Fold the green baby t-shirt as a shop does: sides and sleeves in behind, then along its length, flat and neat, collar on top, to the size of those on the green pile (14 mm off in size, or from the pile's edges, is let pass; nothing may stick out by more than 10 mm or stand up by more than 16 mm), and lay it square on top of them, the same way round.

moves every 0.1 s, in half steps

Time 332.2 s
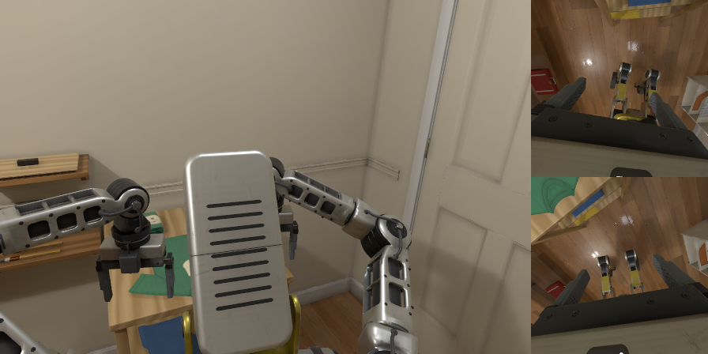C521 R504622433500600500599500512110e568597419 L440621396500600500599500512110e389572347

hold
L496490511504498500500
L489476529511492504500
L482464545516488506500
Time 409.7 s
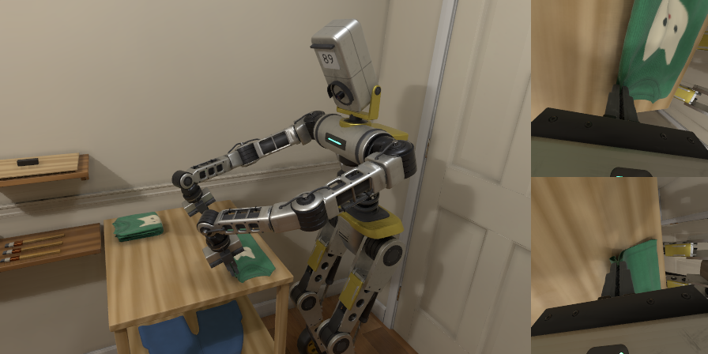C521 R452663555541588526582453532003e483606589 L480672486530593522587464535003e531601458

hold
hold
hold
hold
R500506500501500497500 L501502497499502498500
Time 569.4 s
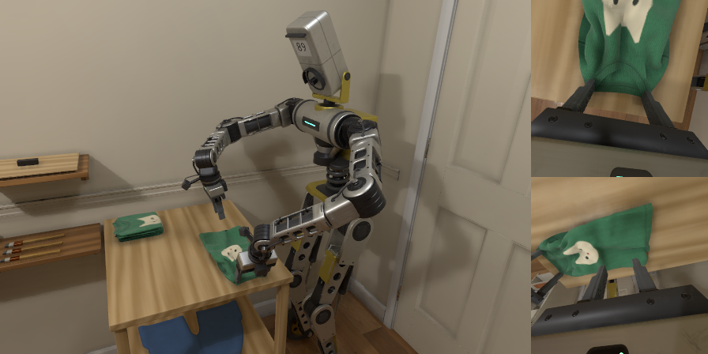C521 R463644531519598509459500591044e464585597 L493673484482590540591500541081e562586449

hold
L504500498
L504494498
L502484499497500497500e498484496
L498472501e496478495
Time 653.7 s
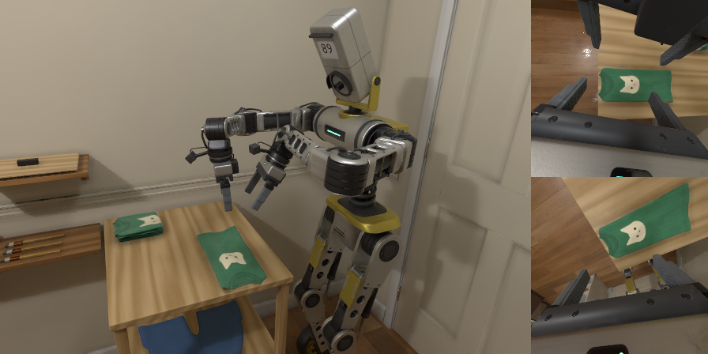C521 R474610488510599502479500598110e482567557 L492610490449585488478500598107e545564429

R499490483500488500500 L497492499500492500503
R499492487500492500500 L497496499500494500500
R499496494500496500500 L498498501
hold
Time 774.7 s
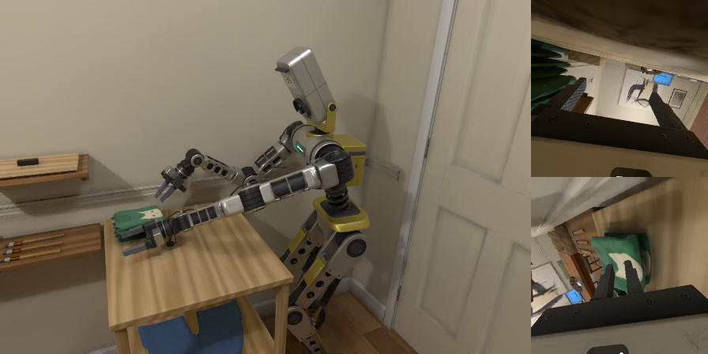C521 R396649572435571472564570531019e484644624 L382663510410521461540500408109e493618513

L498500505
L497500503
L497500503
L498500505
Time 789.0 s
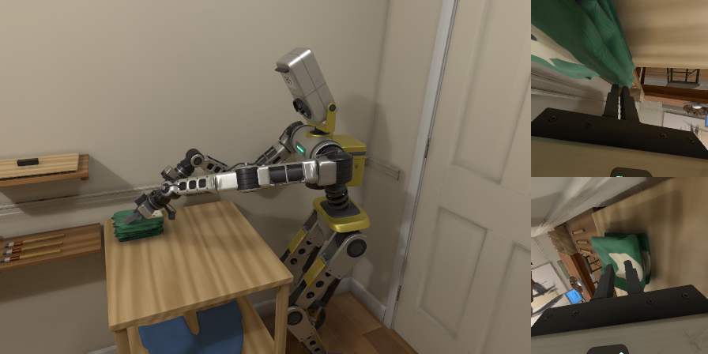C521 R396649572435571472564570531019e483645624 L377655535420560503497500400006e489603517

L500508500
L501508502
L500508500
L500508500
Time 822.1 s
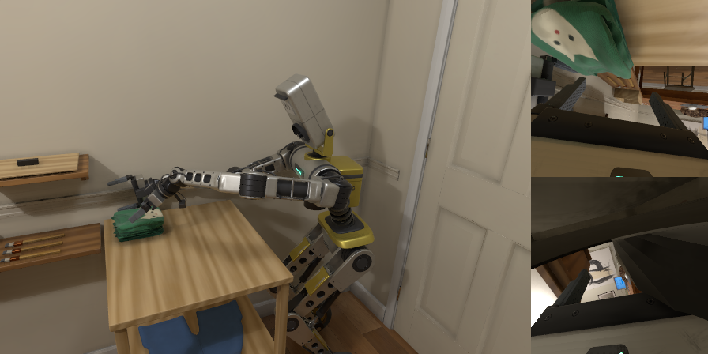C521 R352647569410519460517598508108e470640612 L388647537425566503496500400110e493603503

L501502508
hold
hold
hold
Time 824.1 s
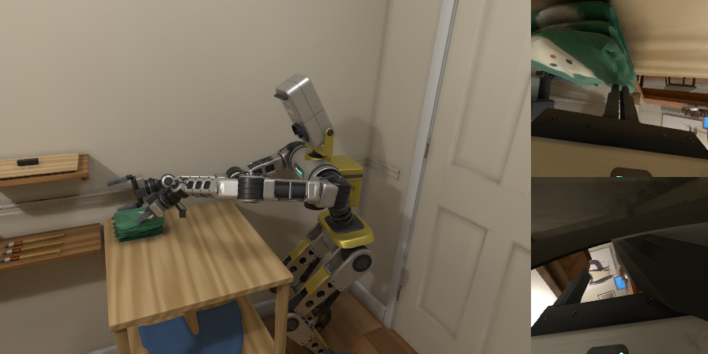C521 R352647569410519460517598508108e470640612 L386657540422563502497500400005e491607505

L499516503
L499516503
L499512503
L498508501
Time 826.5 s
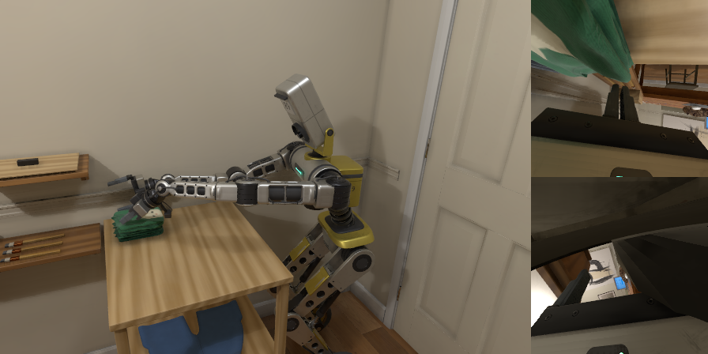C521 R352647569410519460517598508108e470640612 L374654534422563502497500400005e488616518

L498512501
L499514503
L499514503
L499516503
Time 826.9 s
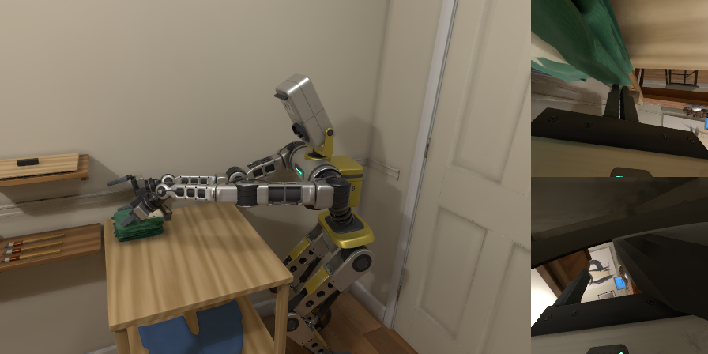C521 R352647569410519460517598508108e470640612 L374657534422563502497500400005e488617520

L499514503
L498512501
L498510501
hold
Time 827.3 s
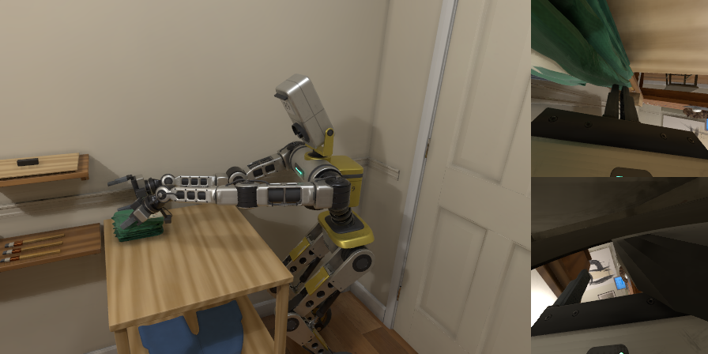C521 R352647569410519460517598508108e470640612 L374660534422563502497500400005e488619522

L501504502
hold
L500498500
L500492500
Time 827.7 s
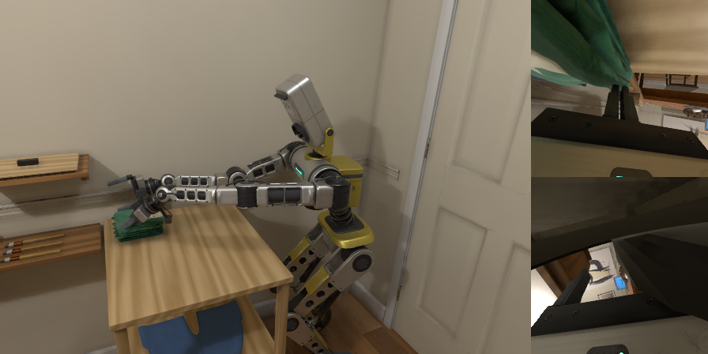C521 R352647569410519460517598508108e470640612 L374660534422563502497500400005e488620522

L500488500
L502484499
L502480499
L500478500
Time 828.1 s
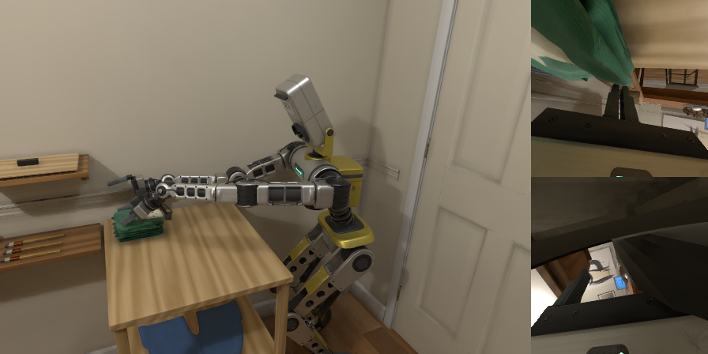C521 R352647569410519460517598508108e470640612 L374656534422563502497500400005e488617520

L500480500
L503482501500500500507
L504486500
L507488501500500500515
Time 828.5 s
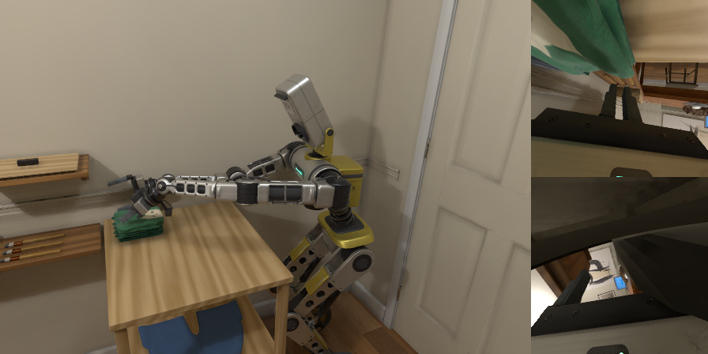C521 R352647569410519460517598508108e470640612 L375652535422563502497500400025e488615518

L511488506501500497500
L517488504501500497520e506474473
L520490507499502498500e507470471
L524490505499502498522
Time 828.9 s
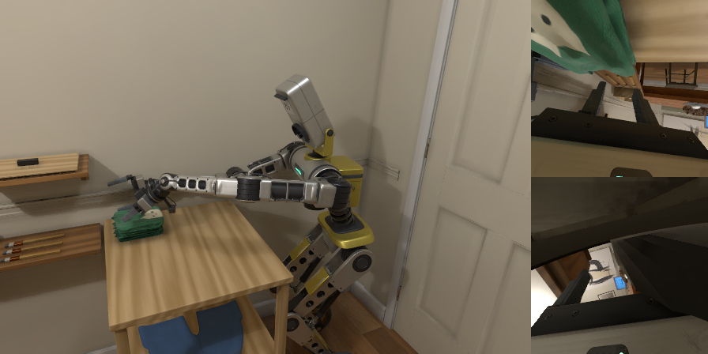C521 R352648569410519460517598508108e470640612 L379650536423564502497500400061e489610513

L525490507500502496500
L524492505500500496521
L523492508501500497500
L524494505501502497514
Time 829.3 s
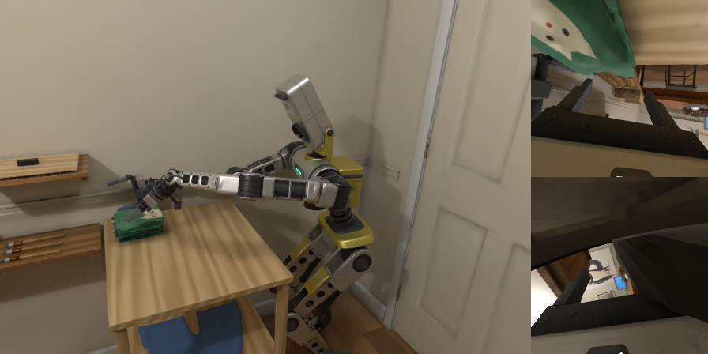C521 R352647569410519460517598508108e470640612 L384648537424565503496500400103e491605507

L521494504
L517496504498500496506
L513496505
L508496503
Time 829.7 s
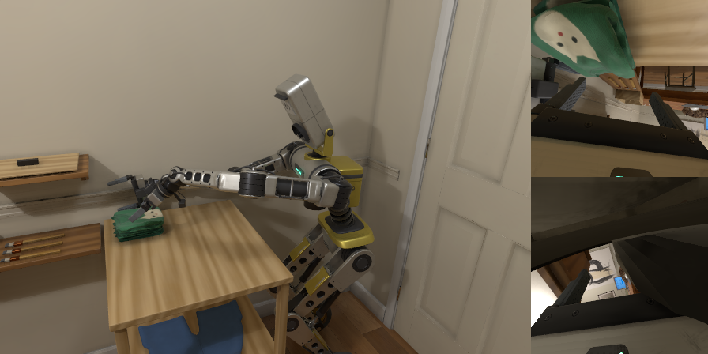C521 R352647569410519460517598508108e470640612 L388647538426567503496499400110e492602504

hold
hold
hold
L507500501
L515498500502502499500
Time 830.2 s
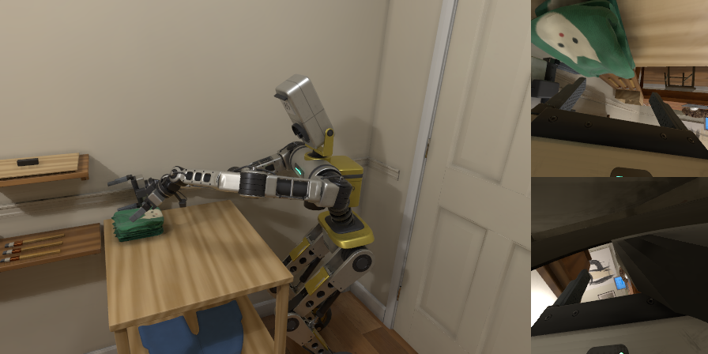C521 R352648569410519460517598508108e470640612 L388647538426567503496500400110e493602503

L519496498
L521494498
L523494499499502498500
L526496500e513480484
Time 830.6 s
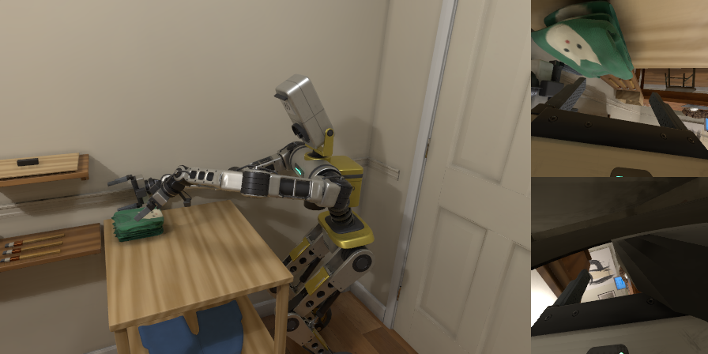C521 R352647569410519460517598508108e470640612 L393646537426567504495500400110e495599498

L526496500
L525494498
L524496496501502497500
L523496499
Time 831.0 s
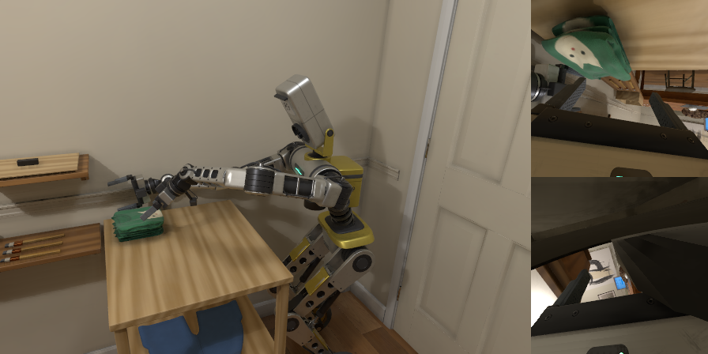C521 R352647569410519460517598508108e470640612 L399645537427568505494500400110e498596494

L520496500
L515496500
hold
hold
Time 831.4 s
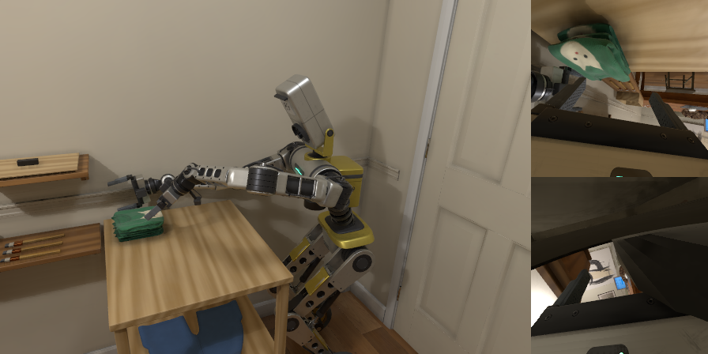C521 R352647569410519460517598508108e470640612 L402644537427568505493501400110e500595492

L500502500
hold
hold
R501500497
R502500495
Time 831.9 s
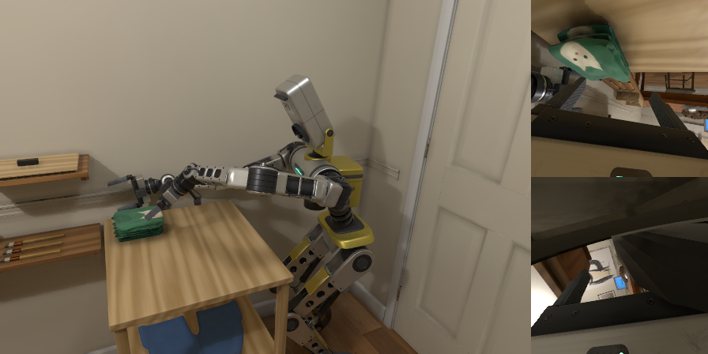C521 R352647568410519460517598508108e470640612 L402644537427568505493500400110e500595492

R502500495
R504500494
R503500492
R503500492
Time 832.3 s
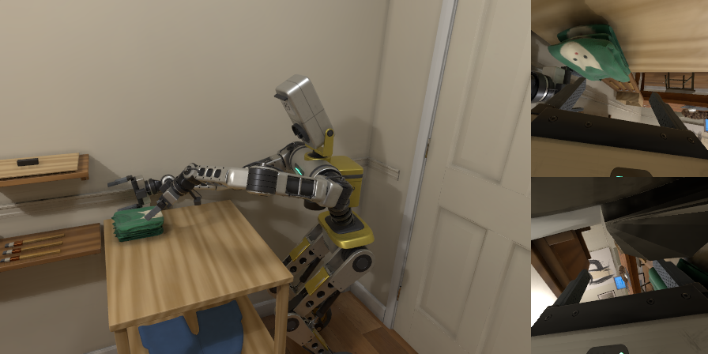C521 R353648567410519460517598508108e471641611 L402644537427568505493501400110e500595492

R503500492500502500500
R505500491
R505500491
R503500492499500498500
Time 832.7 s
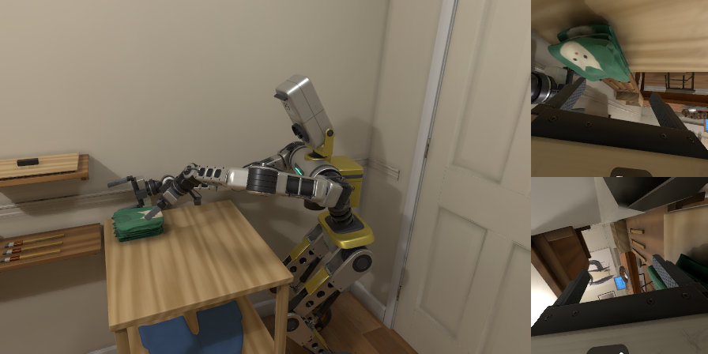C521 R354647565410519461517598508108e472642610 L402644537427568505493501400110e500595492

R502502490
R504500489
R505500491
R504500494
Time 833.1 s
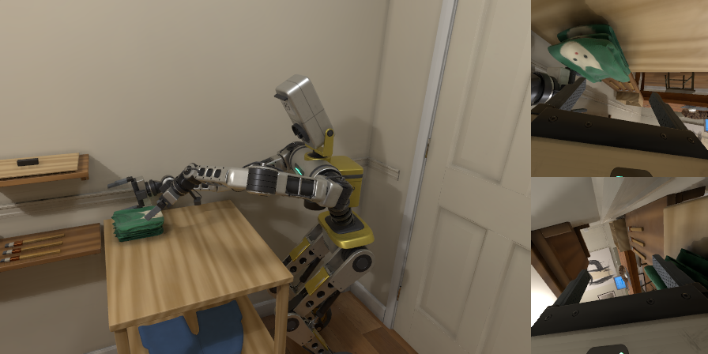C521 R355647563410519461518598508108e472641609 L402644537427568505493501400110e500595492

R502502495
hold
R501500497
hold
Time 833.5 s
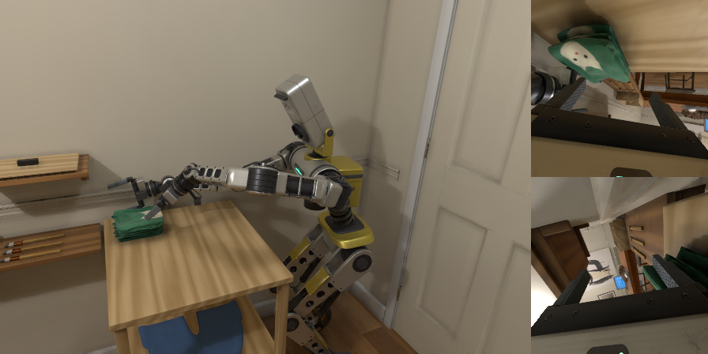C521 R355647562410519461518598508108e472642608 L402644537427568505493500400110e500595492

R501500502
R498500505
R497500508
R495500509
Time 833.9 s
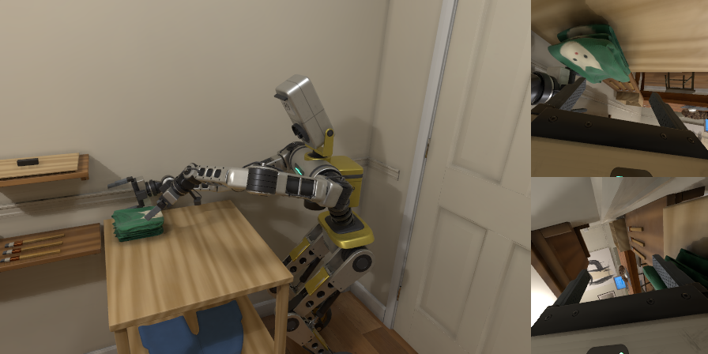C521 R355647563410519461518598507108e472642609 L402644537427568505493501400110e500595492

R495500509
R495500509
R496500511
R496500511
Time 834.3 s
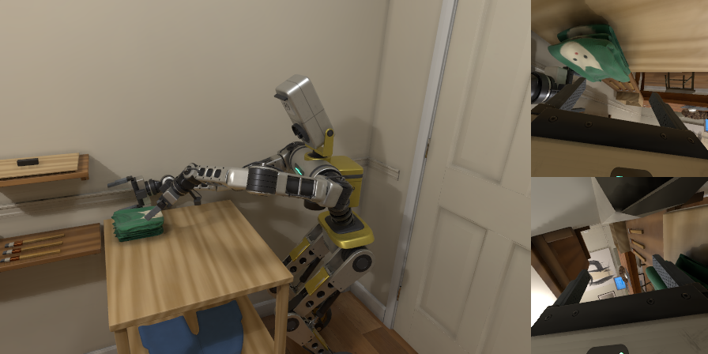C521 R354647566410519461518598507108e471641610 L402644537427568505493501400110e500595492

R495500509
R495500509
R496498511
R497498508
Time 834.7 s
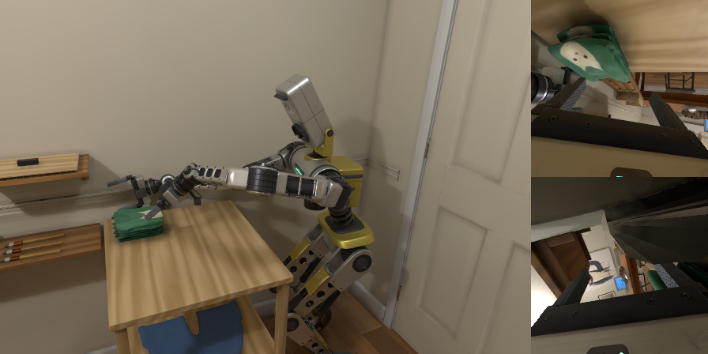C521 R353648567410519461518598507108e471641611 L402644537427568505493501400110e500595492

R496500506
R496500506
hold
hold
hold
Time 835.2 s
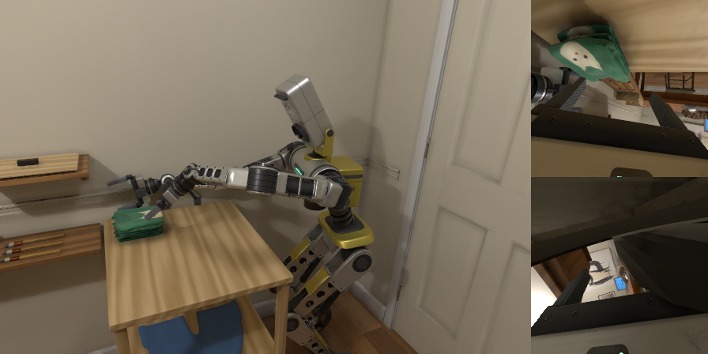C521 R352647569410519461518598507108e470640612 L402644537427568505493501400110e500595492

R502496499 L500496500
R500486500e501486502 L500484500e500482500
R500470500e499468503 L500468500e500466500
R500454500e501458502 L501456502e500458500
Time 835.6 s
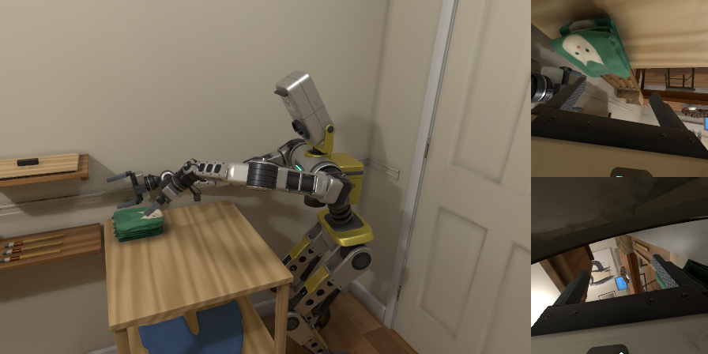C521 R352642569410519461517598507108e470637612 L402639537427568505493501400110e500591492

R500452500e500460500 L500452500e500458500
R500456500e500462500 L500456500e500460500
R500460500e500462500 L500460500e500462500
R500464500e500464500 L500464500e500462500
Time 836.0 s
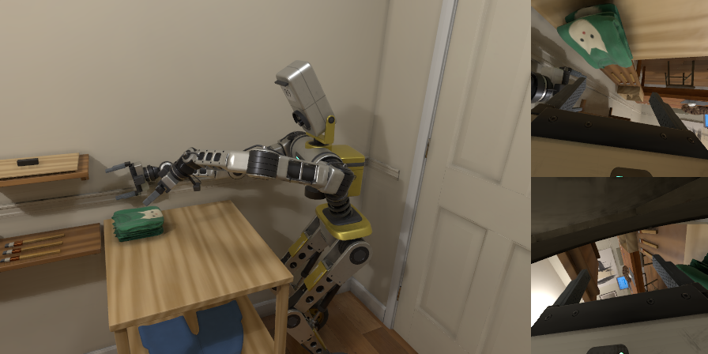C521 R352634569410519461518598508108e470628612 L402630537427568505493500400110e500582492

R500466500e500464500 L500466500e500464500
R500466500e500464500 L500464500e500464500
R500464500e500464500 L500464500e500464500
R500464500e500464500 L500466500e500464500
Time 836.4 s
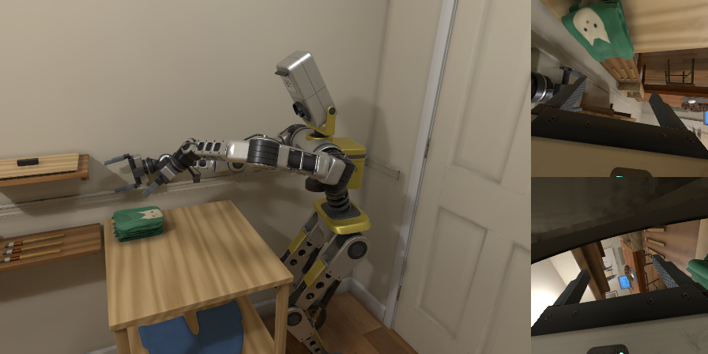C521 R352625569410519461518598507108e470620612 L402621537427568505493501400110e500574492

R500474500e500466500 L500474500e497468499
R500490500e501478502 Le497480499
hold
L500502500
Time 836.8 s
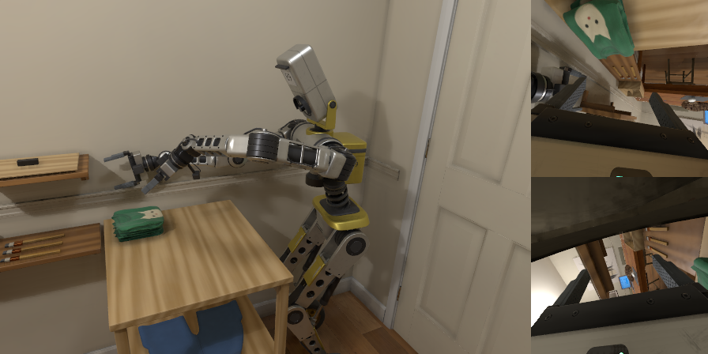C521 R352623569410519461518598508108e470615612 L402619537427568505493501400110e500569492

hold
hold
R508498503501500497500 L503498501
R514498507502500495500 L504500500
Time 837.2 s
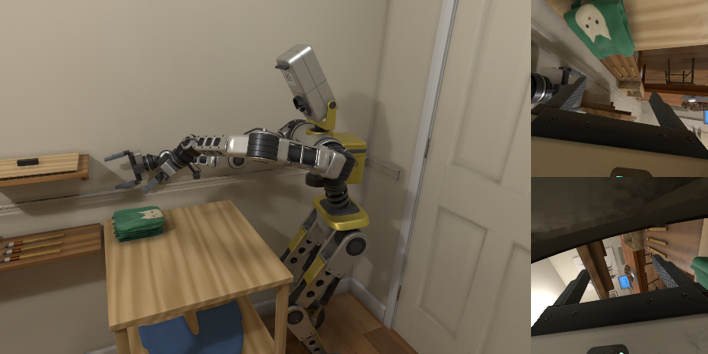C521 R353623569410521461519598508108e471617612 L402619537427568505493501400110e500569492

R518500507503500492500 L507500501
R520500507503500492500 L507502501499502498500
R523502508503500492500 L507502501
R524502511505500491500 L510502502
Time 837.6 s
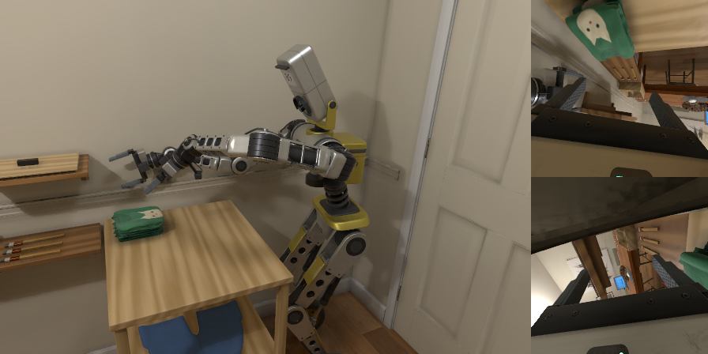C521 R358623571412527462525596511108e473623613 L404620537428569506492500400110e500569491

R527500512504498489500 L510502502
R527500512504498489500 L510502502
R530502513506500489500 L510502502
R530500513506500489500 L511502504
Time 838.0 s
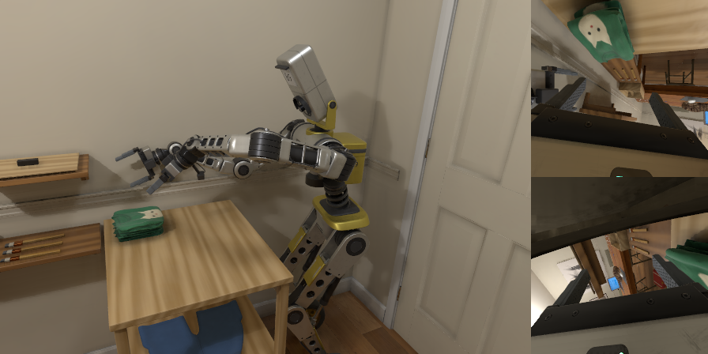C521 R364623573414535462532594514108e476628613 L406620538428569506492500400110e501568490

R532500513505500487500 L512502503499502498500
R532502513505500487500 L512502503
R532502513505498487500 L511502504
R532500514506498489500 L510502502
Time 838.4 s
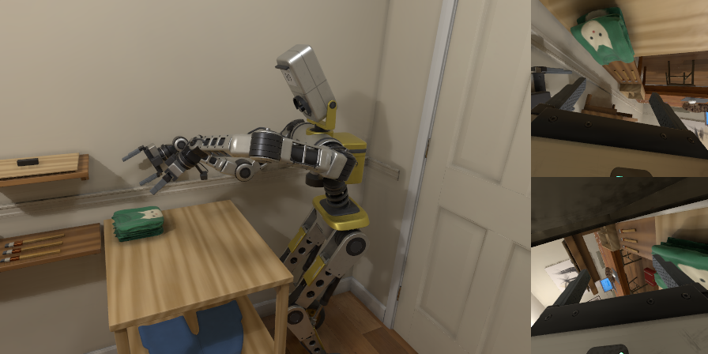C521 R372623577419545463542589518108e478631614 L409621539428569506492500400110e502568489

R533500516506500489500 L512502502
R534502514507500486500 L512502503
R534500514507500486500 L512502503499502498500
R532500514505500487500 L512504503
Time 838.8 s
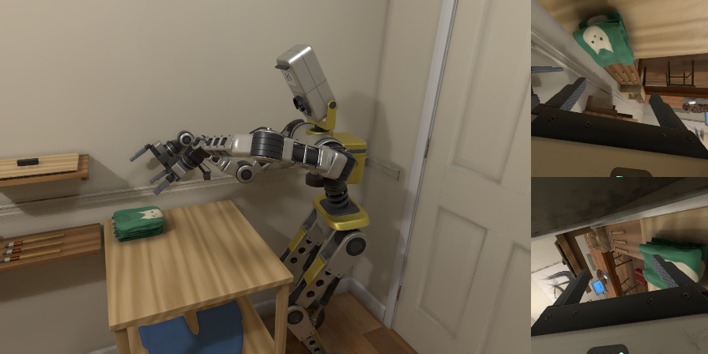C521 R379623580424555466550584522108e479633614 L411621539429570506491500400110e503567488

R532502514505498487500 L511502504
R531502515505498487500 L510502502
R530500513504500489500 L511502504
R529500511504500489500 L510502502501500497500
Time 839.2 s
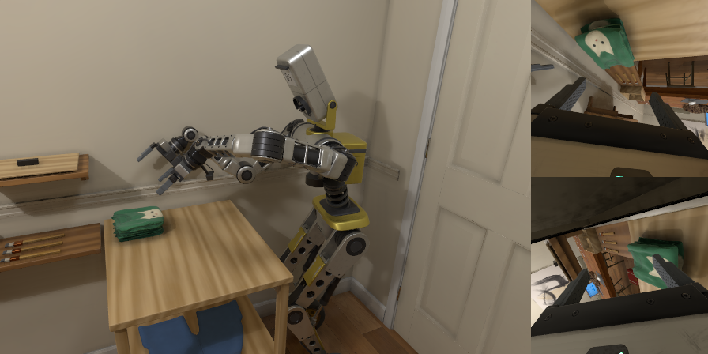C521 R386623583429562467557578525108e479634615 L414622540429570506491500400110e503567487

R528500510506500489500 L510502502
R524500511504500489500 L510502502500502500500
R524500511504498489500 L510502502
R522500510505498491500 L507502501
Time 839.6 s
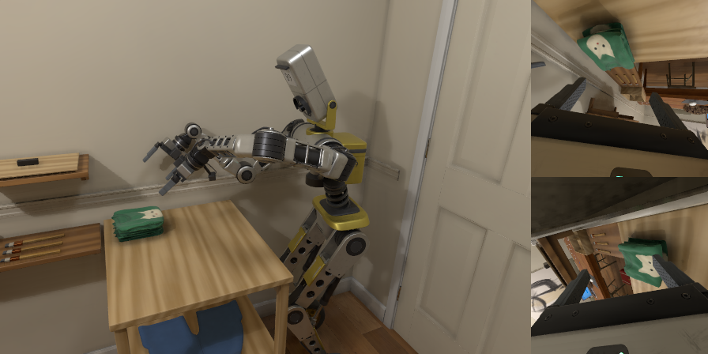C521 R392624585434568469562573528108e479635615 L416622540429570507490500401110e504567486

R518498507504500494500 L505502502
R516500506502500495500 L505500502499500498500
R511502504500500496500
hold
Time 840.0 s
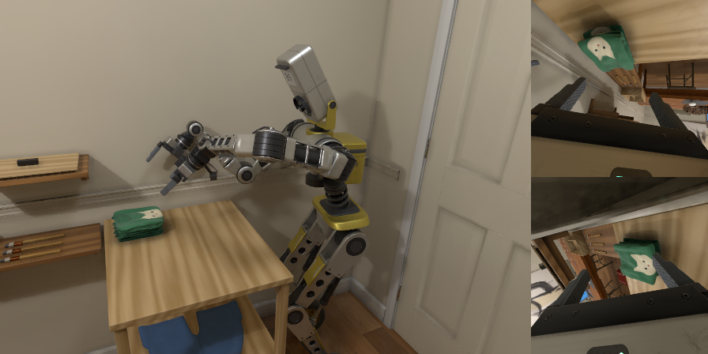C521 R395623586437571470565570529108e480635615 L417622541430571507490500401110e504567486

hold
hold
hold
hold
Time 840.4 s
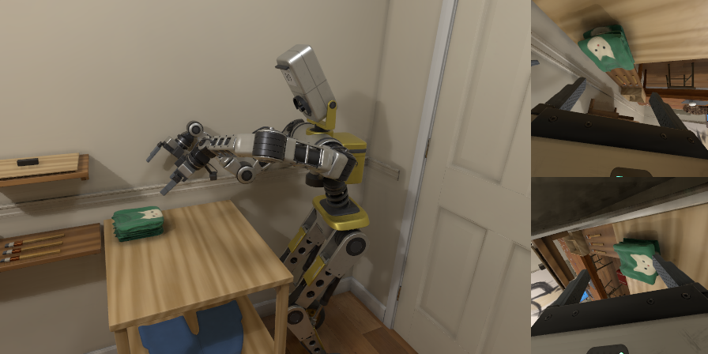C521 R395624586437572470565570529108e480635615 L417622541430571507490500401110e504567486

hold
hold
hold
hold
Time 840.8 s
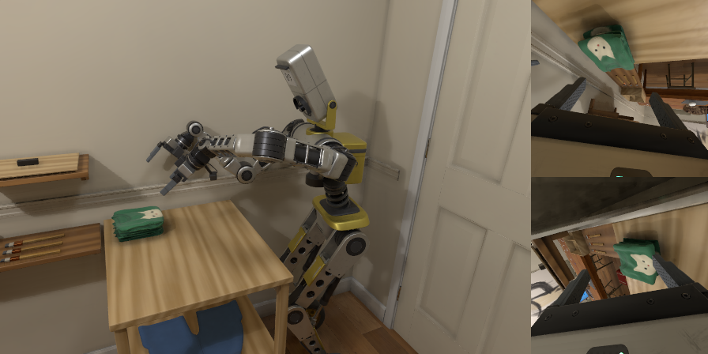C521 R395624586437572470565570529108e479635615 L417622541430571507490500401110e504567486

done
